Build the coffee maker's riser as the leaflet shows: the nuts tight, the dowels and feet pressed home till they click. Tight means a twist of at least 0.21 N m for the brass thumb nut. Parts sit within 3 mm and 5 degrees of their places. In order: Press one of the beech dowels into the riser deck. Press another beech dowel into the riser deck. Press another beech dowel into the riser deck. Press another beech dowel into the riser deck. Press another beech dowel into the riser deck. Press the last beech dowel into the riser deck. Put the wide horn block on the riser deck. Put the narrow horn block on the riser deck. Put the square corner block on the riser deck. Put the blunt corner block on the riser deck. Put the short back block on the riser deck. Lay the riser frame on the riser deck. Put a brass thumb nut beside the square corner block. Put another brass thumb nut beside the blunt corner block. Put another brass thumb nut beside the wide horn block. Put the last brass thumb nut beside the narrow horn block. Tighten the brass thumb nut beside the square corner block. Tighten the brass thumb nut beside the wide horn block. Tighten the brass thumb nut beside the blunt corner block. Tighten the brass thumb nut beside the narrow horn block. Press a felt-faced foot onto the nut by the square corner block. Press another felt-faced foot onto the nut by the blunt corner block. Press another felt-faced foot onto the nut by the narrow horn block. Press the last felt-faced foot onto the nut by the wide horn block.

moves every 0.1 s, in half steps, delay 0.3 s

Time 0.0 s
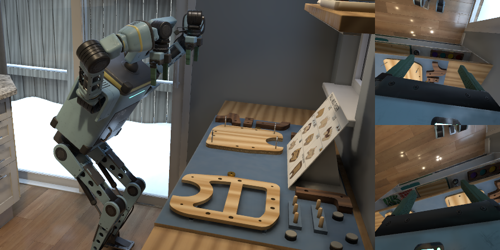C519 R478592650501600500535500594110e418560606 L512583733500600499533501594110e506565799

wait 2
R500502500 L500502500
Re499492498 Le502494503
Re499486496 Le503488508
Re498484494 Le503486508
Re498482494 Le503486508
Re497478495 Le504482509
R500502500e498476494 L500502500e502480511
Re498474494 Le502478511
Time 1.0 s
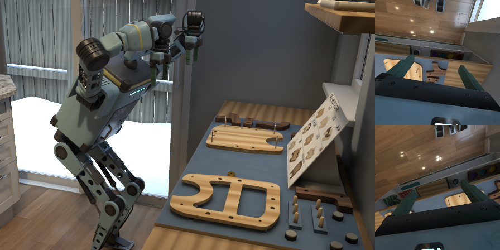C519 R478592650501600500535500594110e418558605 L512583733500600499533501594110e507563801

Re498472494 Le502476511
Re498470494 Le502474511
Re498470494 Le502474511
Re498468497 Le502474511
Re498468497 Le499474510
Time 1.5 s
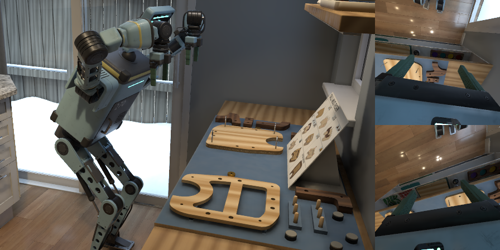C519 R478592650501600500535500594110e417551604 L512583733500600499533501594110e507558803

Re498468497 Le499472510
Re499466498 Le498472508
Re499466498 Le498470508
R500500500e500468500 L500500500e497472507
Re498472501 Le496476505
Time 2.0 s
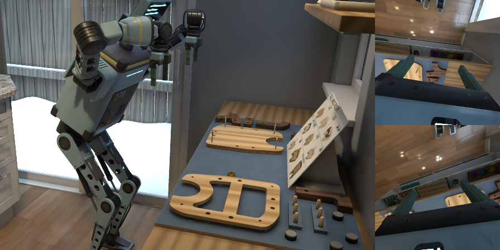C519 R478592650501600499534500594110e417543602 L512583733500600499533501594110e508550806

R500500500e498478501 L500500500e496482505
Re498482501 L500498500e496484505
R500496500 Le497486502
L500498500
hold
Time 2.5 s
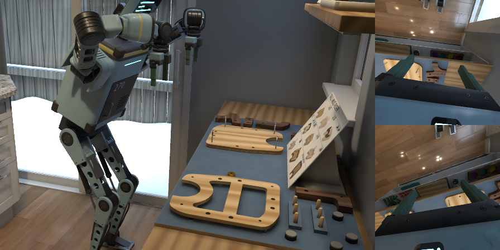C519 R478592650500600500534500594110e416535603 L512584733500600499533501594110e507544808

hold
hold
hold
hold
R488496493500506500460
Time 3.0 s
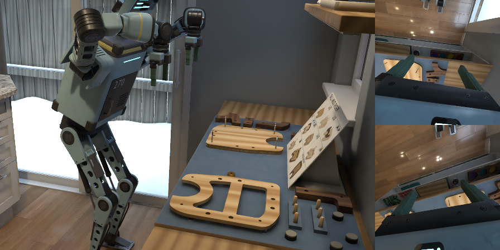C519 R478592650500600500534500594110e416533603 L512583733500600499533501594110e506542808

R473490482500514500460
R448482465500528500460
R426474450500540500460
R411470439501548502460
R403468433501552502471
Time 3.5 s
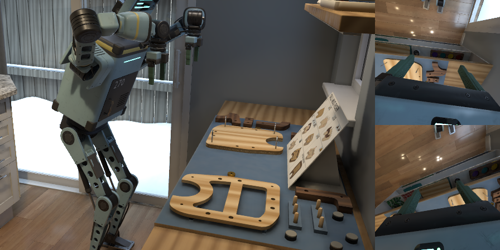C519 R474590647501600500542500591083e413533601 L513583733500600499533501594110e506542808

R401468431500554500500
R405468433498552501500
R427478448499540503500
R450486464499528503500
R462492472499520503500
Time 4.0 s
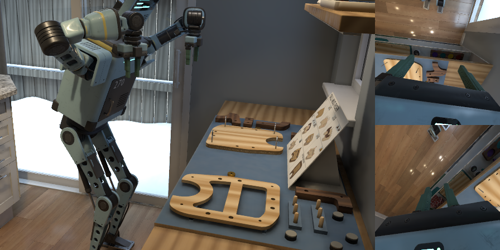C519 R449582630501600500578499562032e386544592 L512583733500600499533501594110e506542808

R465492473498520501500
R465492473498520501500
R468494473498518501500e473516503
R473496477501516502500e463502510
R477498479500514500500e463498513
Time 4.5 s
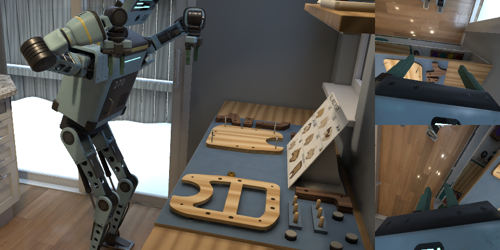C519 R436579620500600500591499541032e375558589 L512583733500600499533501594110e506542808

R478500481500514500500e464498514
R478500481498514501500e464496514
R478498481498512501500e465494516
R477498479500512500500e465496516
R477500479500514500500e467500515
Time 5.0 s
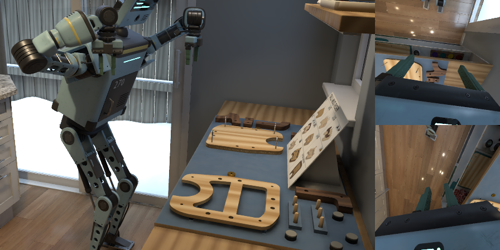C519 R429578614500600501596500527032e366561591 L512583733500600499533501594110e506542808

R475502476500516500500e463498520
R466508467500522500500e447488535
R455510458500528500500e427474556
R449510452500532500500e423462568
R444520441500538500500e427450585
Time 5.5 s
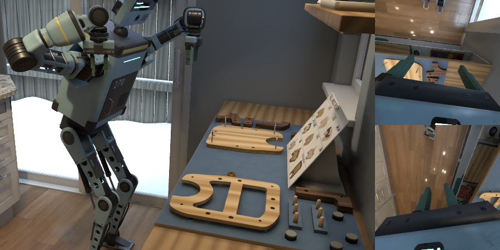C519 R422579608500600501599500513032e356560595 L512583733500600499533501594110e506542808

R433532424500546500500e434440596
R425540413500552500500e451462578
R423542409498552501500
R425548408498552501500e478518517
R428548409498552501500e484522506
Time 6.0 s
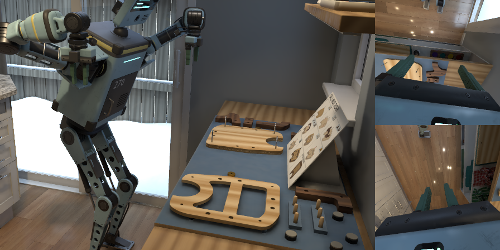C519 R406584591500600501597500477032e337549615 L512583733500600499533501594110e506542808

R433546413500550500500
R438542421500546500500
R452532438498534501500
R468522459499522503500
R486510478499512503500
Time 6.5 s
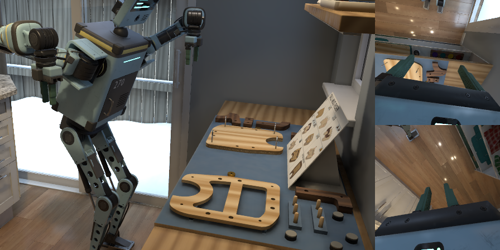C519 R385597568501600501575500434032e331551621 L512583733500600499533501594110e506542808

hold
hold
R503500501
hold
hold
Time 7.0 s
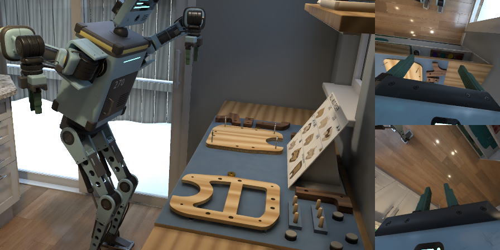C519 R379601560500600501565501424032e331552620 L512583733500600499533501594110e506542808

hold
B501497504
B502493510
B503488517
B504483522
B506479528
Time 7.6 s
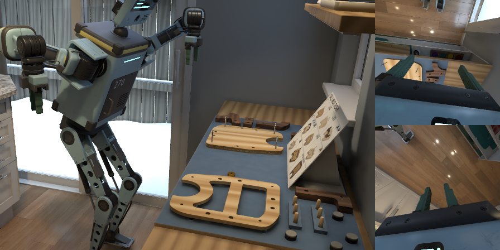C519 R380601559500600500565500424032e332552619 L512583733500600499532501595110e506542808

B507475534
B508472539
B509469542
B510466545
B511465548
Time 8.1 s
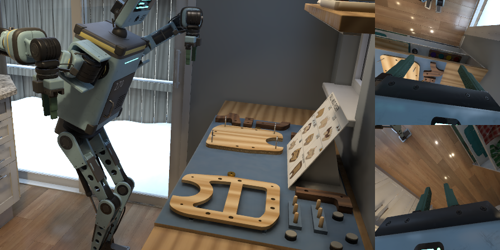C519 R397601546500600500573501431032e342552603 L511583733500600499522501597110e498542807

B511464550
B511464550
B511463550
B511464549
B510466547
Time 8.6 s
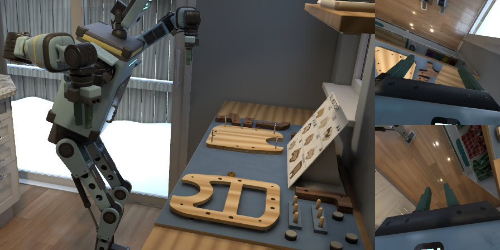C519 R430601528499600500584501445032e365552575 L508583732500600499505501600110e483542803

B509468544
B509470540
B508473536
B506477532
B505481527
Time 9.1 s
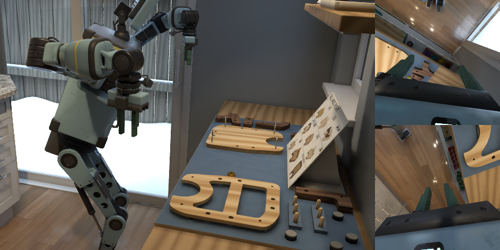C519 R465601517499600500592501461032e393552551 L506583731500600499487501599110e468542796

B504486520
B503490513
B501495507
B500497504
B499496506
